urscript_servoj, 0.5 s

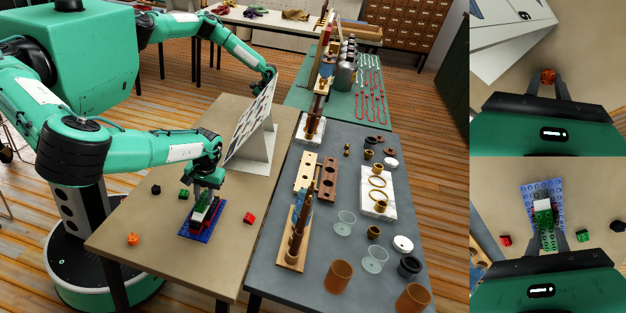R joints 91 25 -115 104 85 -66 -16, 520 -71 804, -1 0 -100, -99 -10 1, 31. L joints 61 80 -90 73 -77 69 -139, 444 679 741, -11 -16 -98, -80 60 0, 30. Torso joints 606. Base. Camera 824 -684 1475, -27 76 -59, 92 38 8
servoj([1.5925, 0.4329, -2.0080, 1.8176, 1.4823, -1.1518, -0.2735]) # right
rq_move(184) # right
servoj([1.0675, 1.4035, -1.5738, 1.2703, -1.3513, 1.2051, -2.4305]) # left
rq_move(186) # left
set_torso([0.606])
set_base([0.000, 0.000, 0.0000])

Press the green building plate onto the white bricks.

servoj([1.5837, 0.4297, -2.0099, 1.8116, 1.4745, -1.1472, -0.2726]) # right
rq_move(255) # right
servoj([1.0667, 1.4032, -1.5740, 1.2702, -1.3511, 1.2027, -2.4304]) # left
rq_move(255) # left
